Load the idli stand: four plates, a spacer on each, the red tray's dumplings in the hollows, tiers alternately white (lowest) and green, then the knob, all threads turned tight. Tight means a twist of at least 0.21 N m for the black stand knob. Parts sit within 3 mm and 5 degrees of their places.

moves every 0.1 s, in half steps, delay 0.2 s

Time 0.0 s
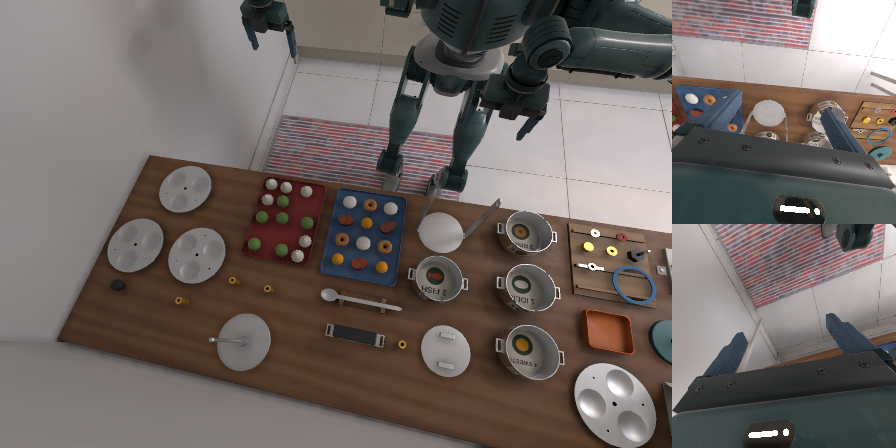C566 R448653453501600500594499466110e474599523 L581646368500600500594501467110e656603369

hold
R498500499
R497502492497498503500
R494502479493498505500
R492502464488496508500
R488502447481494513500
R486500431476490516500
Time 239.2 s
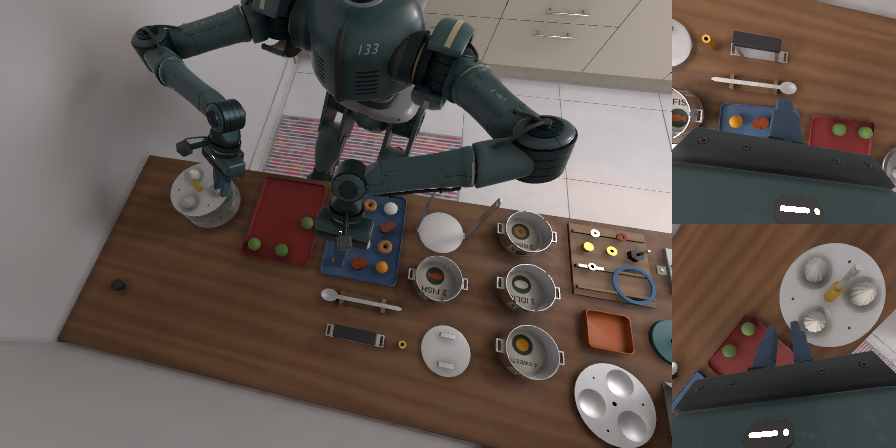C566 R417668345463587467432499573015e385622421 L491667296486586452404500528000e573601325

R540534418497466500500 L501506498
R528528437498472499500
R520518459498482499500
R510508480499490502500
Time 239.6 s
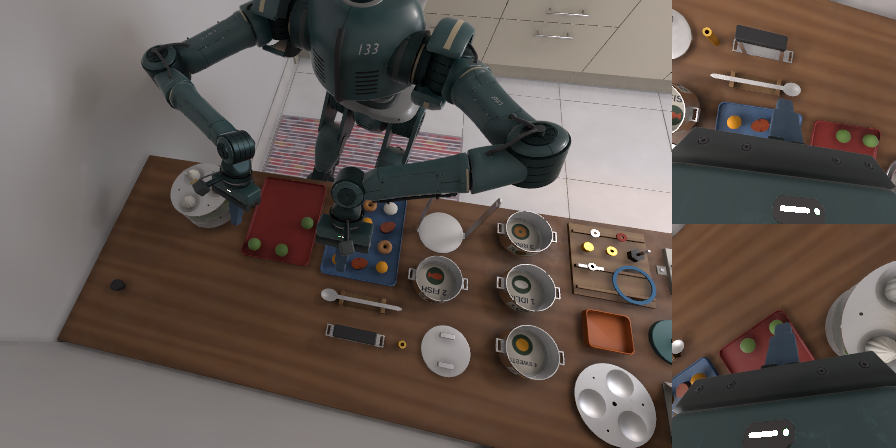C566 R426676328473587458415500553000e391625409 L492670295488586451403500525000e571603324

R504502493
hold
hold
hold
B500502500
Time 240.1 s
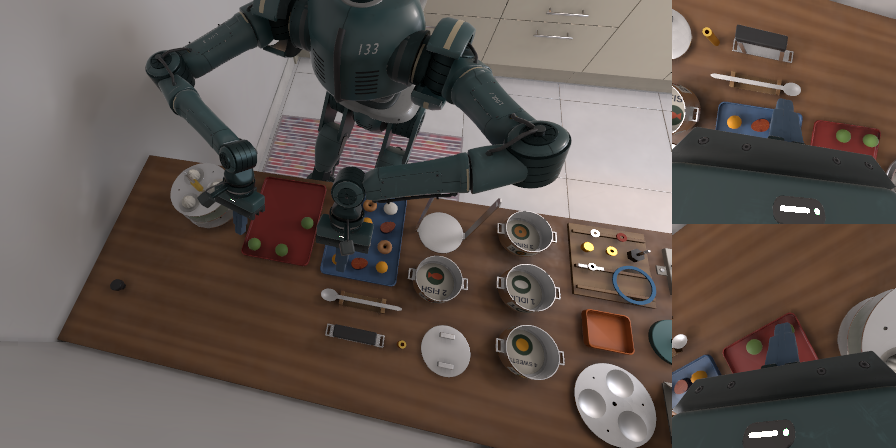C566 R428678324476587456412499548000e394627406 L492670295487586451403500525000e572603324

B501505501
B501508502
B501510503
B501512504
B502515505
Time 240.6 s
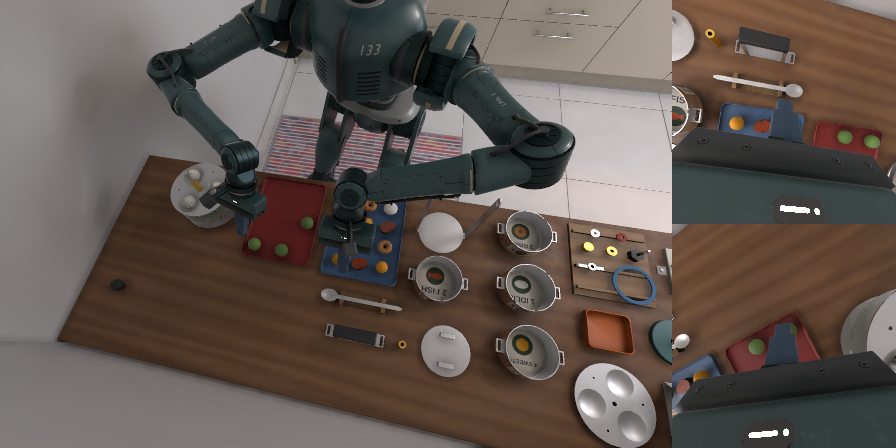C566 R430678323476587456412499547000e395627405 L494670294488586451403500525000e573603323

B502518505
B502520505
B502522506
B503524507
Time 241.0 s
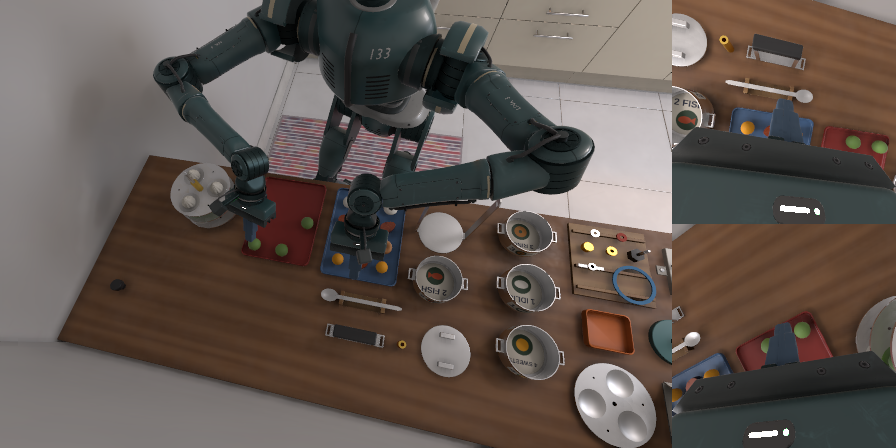C566 R436678318476587456411499546000e400627400 L501670290488586451403500523000e580603320

B503526508
B503528508
L500500500 B503530509
B504531509
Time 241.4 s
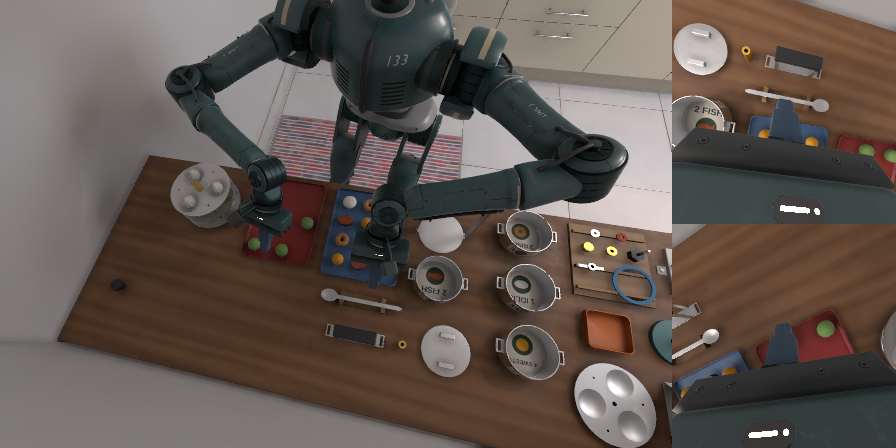C566 R447678311477587456410499545000e409627392 L512670284489586451402500522000e590603316

B504533509
B504535510
B504536511
B504537511
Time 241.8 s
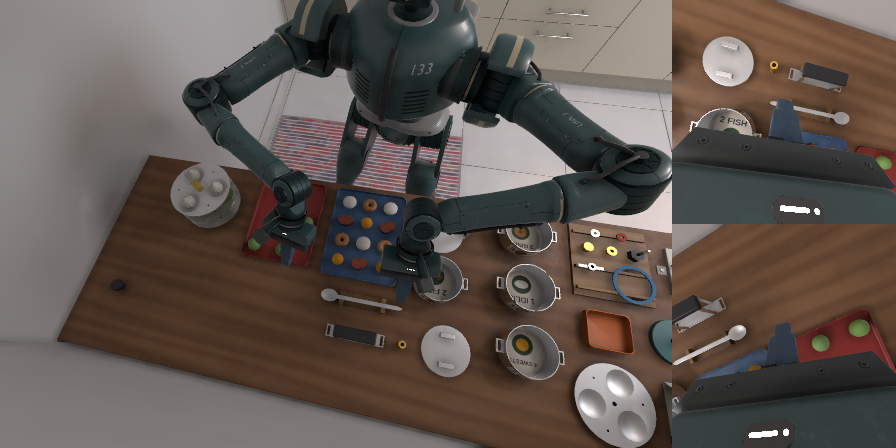C566 R461678301478587455409499542000e422627382 L526670277491586451402500519000e604603310

B504538511
B504540511
B505540511
B505540512
